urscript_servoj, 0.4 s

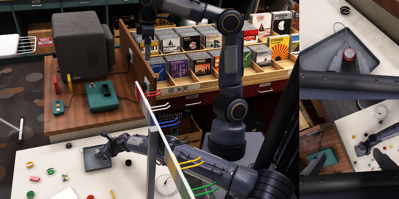R joints -15 8 -26 66 -17 102 -15, 401 -384 541, 0 0 -100, 0 100 0, 110. L joints -33 108 10 30 -92 21 -105, 636 -288 22, 66 -35 -66, -47 -88 0, 29. Torso joints 569. Base. Camera 445 637 1052, -5 -80 -60, -100 4 3
servoj([-0.2679, 0.1343, -0.4545, 1.1604, -0.2925, 1.7857, -0.2547]) # right
rq_move(0) # right
servoj([-0.5837, 1.8866, 0.1674, 0.5300, -1.6009, 0.3696, -1.8296]) # left
rq_move(189) # left
set_torso([0.569])
set_base([0.000, 0.000, 0.0000])

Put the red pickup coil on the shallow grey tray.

servoj([-0.2688, 0.1335, -0.4540, 1.1604, -0.2932, 1.7866, -0.2538]) # right
servoj([-0.5816, 1.8866, 0.1674, 0.5347, -1.6003, 0.3681, -1.8281]) # left
rq_move(152) # left
set_base([0.000, 0.000, -0.0003])
